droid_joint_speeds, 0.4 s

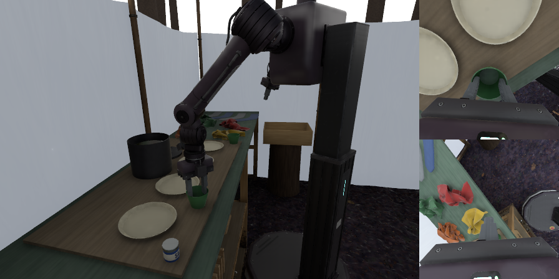R joints 112 74 -122 125 -66 -14 47, 438 -296 1065, 31 0 -95, -95 -1 -31, 0. L joints 91 126 -137 105 -45 -11 56, 105 530 865, 0 0 -100, -15 -99 0, 44. Torso joints 868. Base. Camera -447 923 1266, 73 -61 -30, -65 -76 -4

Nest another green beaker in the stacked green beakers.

[0.01, 0.00, 0.01, 0.00, -0.02, 0.01, 0.01, 1.00, -0.19, 0.06, 0.64, 0.31, -0.49, 0.04, 0.13, 0.57, -0.007, 0.000, 0.000, 0.000]
